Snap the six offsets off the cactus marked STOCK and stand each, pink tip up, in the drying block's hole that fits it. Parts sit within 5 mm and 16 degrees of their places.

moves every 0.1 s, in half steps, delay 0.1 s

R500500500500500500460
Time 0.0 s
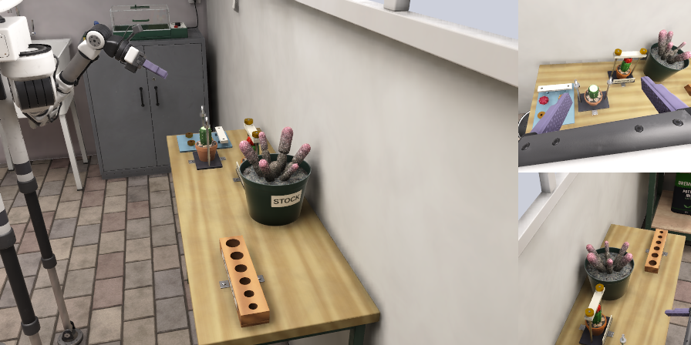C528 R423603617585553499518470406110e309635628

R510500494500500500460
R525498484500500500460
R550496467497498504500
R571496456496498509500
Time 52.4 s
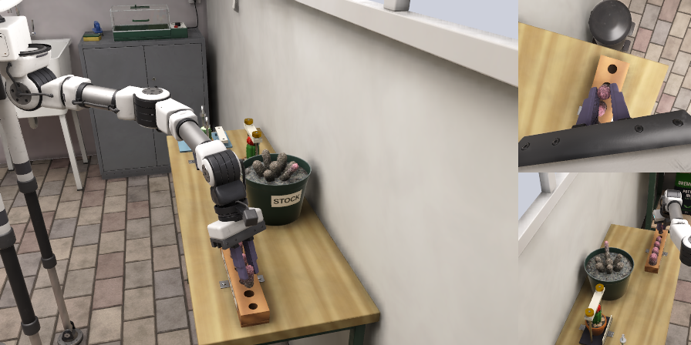C528 R493663440523594475426500433019e431600530

R501500502
hold
hold
hold
R501516502
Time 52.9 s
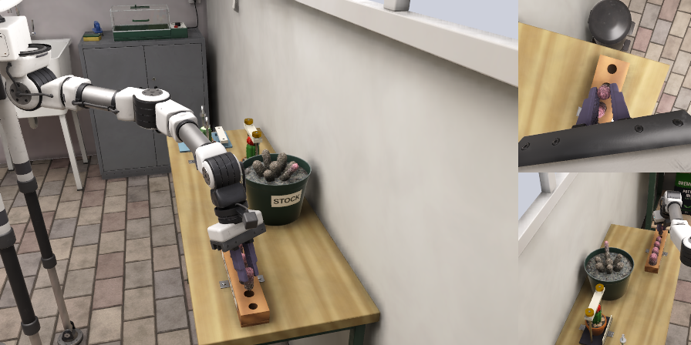C528 R493663440523594475426500433019e431600530

R501534502
R501544502
R500538500
R498530501
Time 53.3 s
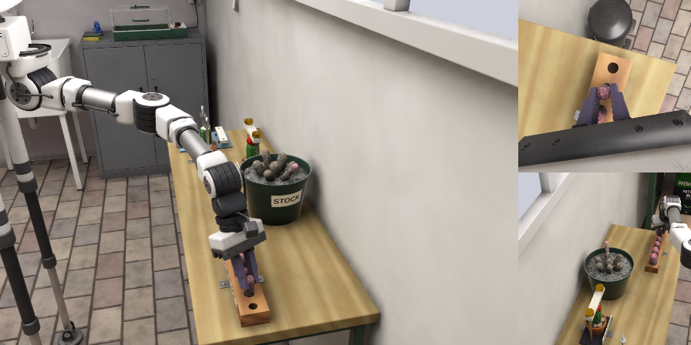C528 R494671440523594475426500433019e431604530

R500522500
hold
hold
hold
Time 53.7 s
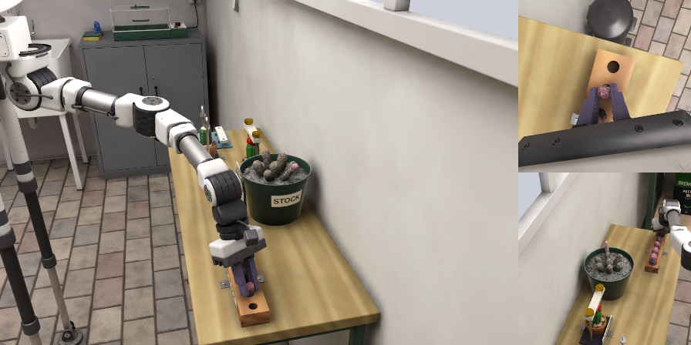C528 R494673440523594475426500433019e430606529

R500500500501500502513
hold
hold
hold
hold
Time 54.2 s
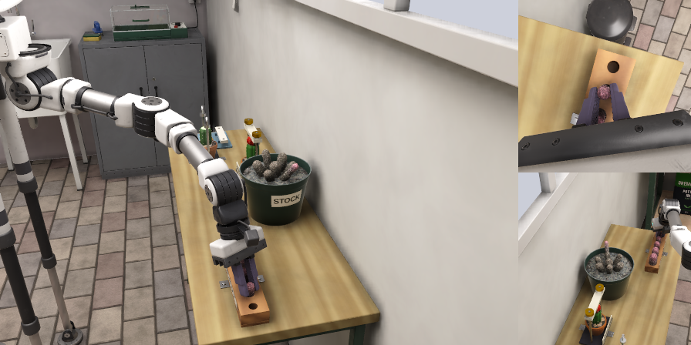C528 R494674440522594475426500433023e430606529

hold
R498496501
R501482506
R505462518502498499500
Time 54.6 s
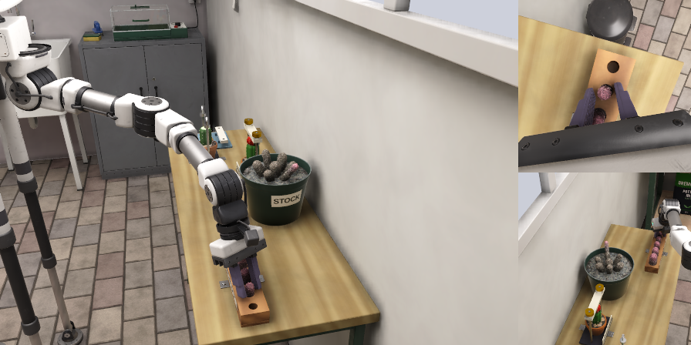C528 R493673440522594475426500433032e430605530

R513444541505494497500
R520432564510490497500
R529430585512486498500
R534430593515484498500
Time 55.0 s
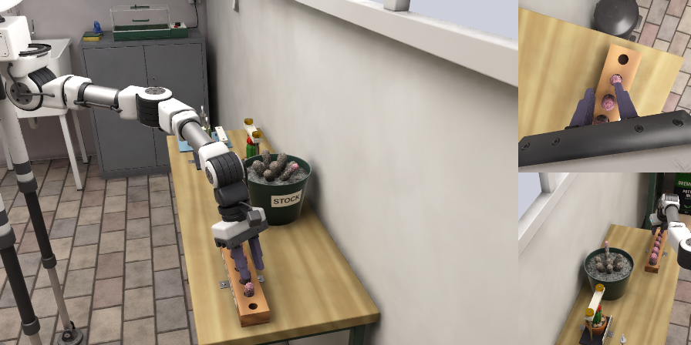C528 R496661450525595480429504429032e433597538

R537436599517482497500
R538438600519482496500
R540442604519482496500
R541444606517482497500
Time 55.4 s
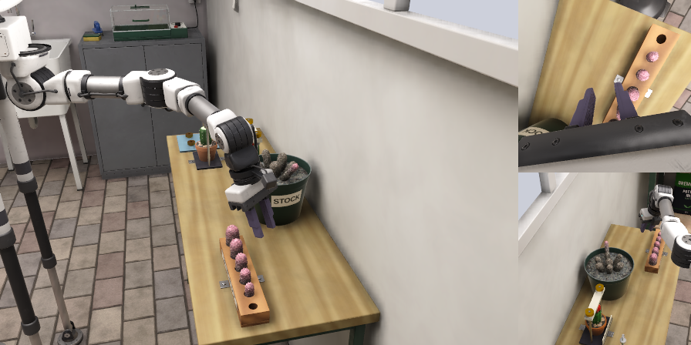C528 R504648470529596495439514422032e434588547

R539448607517484497500
R539450607517484497500
R542452607519482496500
R542456607517482497500
